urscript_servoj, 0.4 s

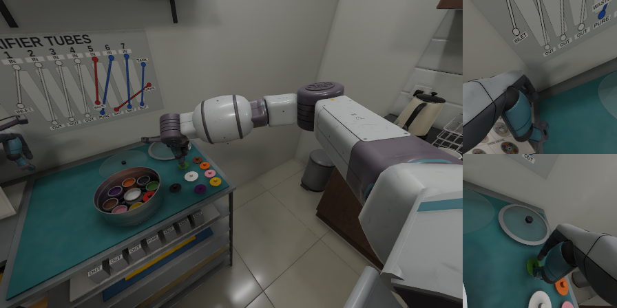R joints 110 49 -98 100 47 -79 95, 808 -282 899, 0 1 -100, 81 -59 -1, 7, tips 21 39 153, 24 77 155, 9 54 93. L joints 126 23 -119 55 87 -46 44, 1033 187 998, 0 -1 -100, -100 -7 0, 39, tips 22 -17 144, 22 -99 145, 8 -54 93. Torso joints 450. Base. Camera 196 -55 1419, 60 -50 -62, -64 -77 0
servoj([1.9199, 0.8556, -1.7028, 1.7414, 0.8141, -1.3874, 1.6597]) # right
rq_move(240) # right
set_thumb([0.021, 0.039, 0.153]) # right
set_index([0.024, 0.077, 0.155]) # right
set_middle([0.009, 0.054, 0.093]) # right
servoj([2.2038, 0.4003, -2.0725, 0.9659, 1.5175, -0.7987, 0.7733]) # left
rq_move(172) # left
set_thumb([0.022, -0.017, 0.144]) # left
set_index([0.022, -0.099, 0.145]) # left
set_middle([0.008, -0.054, 0.093]) # left
set_torso([0.450])
set_base([0.000, 0.000, 0.0000])

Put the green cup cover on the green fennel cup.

servoj([1.9028, 0.8519, -1.7038, 1.7345, 0.7998, -1.3762, 1.6674]) # right
set_thumb([0.022, 0.038, 0.154]) # right
servoj([2.2031, 0.3995, -2.0720, 0.9638, 1.5185, -0.7989, 0.7716]) # left
rq_move(171) # left
set_index([0.022, -0.099, 0.146]) # left
set_middle([0.008, -0.054, 0.094]) # left
